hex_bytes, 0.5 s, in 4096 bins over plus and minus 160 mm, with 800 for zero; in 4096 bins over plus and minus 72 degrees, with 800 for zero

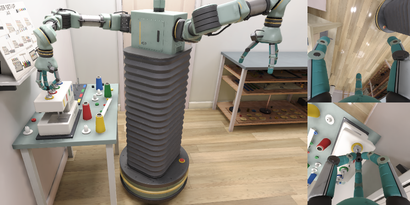R -493 426 957, -14 99 -2, -98 -14 -13, 14, tips 0 -15 146, 14 8 146, -13 7 147. L 457 259 876, 0 100 0, -85 0 53, 142, tips 0 82 147, 71 -41 147, -71 -41 147. Base. Camera 698, 2 46 89, 100 -3 0

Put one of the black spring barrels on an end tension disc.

8017ED8A2800800800FFA800800800800800800800800800800800800800800800000800800800800800800800800800800800800
